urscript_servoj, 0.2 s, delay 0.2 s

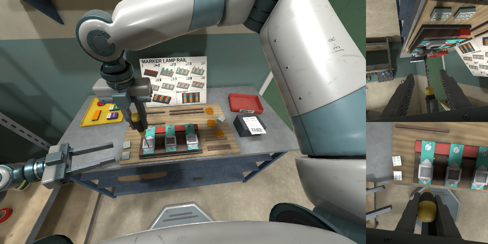R joints 117 2 -95 108 115 -78 105, 415 113 248, 1 1 -100, -5 -100 -1, 29. L joints -31 57 24 138 -61 49 -57, 373 239 156, 33 -91 -26, 94 34 0, 54. Torso joints 632. Base. Camera 130 -5 574, 65 -7 -75, -11 -99 0
servoj([2.0443, 0.0365, -1.6554, 1.8866, 1.9984, -1.3659, 1.8393]) # right
rq_move(197) # right
servoj([-0.5403, 1.0018, 0.4201, 2.4066, -1.0582, 0.8560, -0.9935]) # left
rq_move(147) # left
set_torso([0.632])
set_base([0.000, 0.000, 0.0000])

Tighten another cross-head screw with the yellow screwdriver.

servoj([1.9466, 0.0817, -1.5425, 1.9255, 1.9336, -1.4915, 0.9899]) # right
rq_move(214) # right
servoj([-0.5404, 1.0017, 0.4210, 2.4066, -1.0576, 0.8564, -0.9934]) # left
set_base([0.000, 0.000, -0.0003])
